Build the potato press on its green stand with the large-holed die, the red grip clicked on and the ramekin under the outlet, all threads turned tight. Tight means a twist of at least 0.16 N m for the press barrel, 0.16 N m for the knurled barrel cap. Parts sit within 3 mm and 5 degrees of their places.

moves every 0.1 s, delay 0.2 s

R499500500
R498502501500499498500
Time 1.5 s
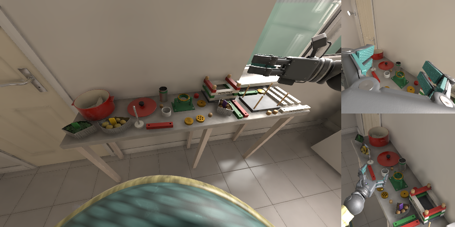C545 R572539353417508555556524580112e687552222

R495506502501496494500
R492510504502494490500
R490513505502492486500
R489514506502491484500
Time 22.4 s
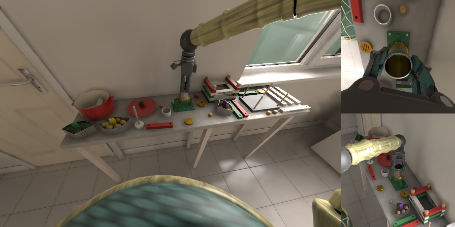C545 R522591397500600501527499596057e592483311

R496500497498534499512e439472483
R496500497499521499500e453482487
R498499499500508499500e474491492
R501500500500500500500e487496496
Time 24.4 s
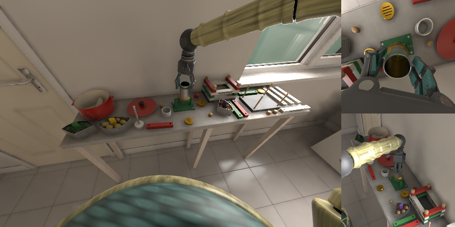C545 R522591396500600500402500518069e604494316

R501500500500448500500e518523509
R500500500500448501500
R500501500500448501500e516523508
R500500500500448500500e513523508
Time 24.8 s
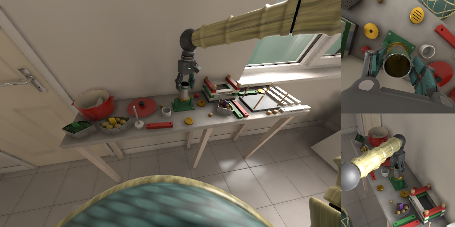C545 R522591396500600500418500442069e611504320

R500500500500448500500
R500500500500448500500e511521507
R500500500500448500500
R500501500500448500500e509520507
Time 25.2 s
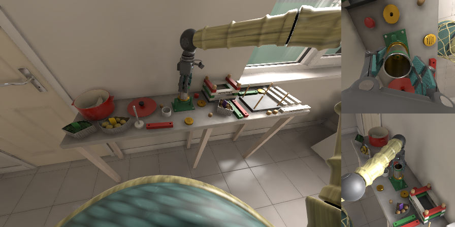C545 R522590396500600499484499401069e617513324

R500500500500448500500
R500500500500448501500e508520506
R500500500500448501500
R500501500500448500500e505517505
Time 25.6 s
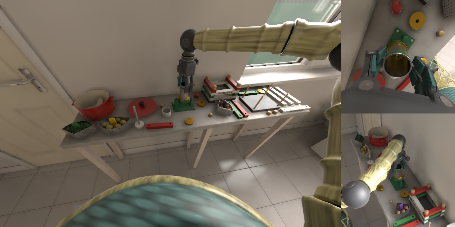C545 R522591396501600499560499420069e620522326

R499500499500449500500
R499500500500456500500e504514504
R500500500500465500479
R500500500500479500500
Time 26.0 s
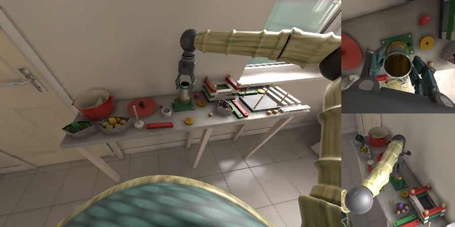C545 R522590396500600499599500485069e622528329

R500500500500492500500
R501500499
hold
hold
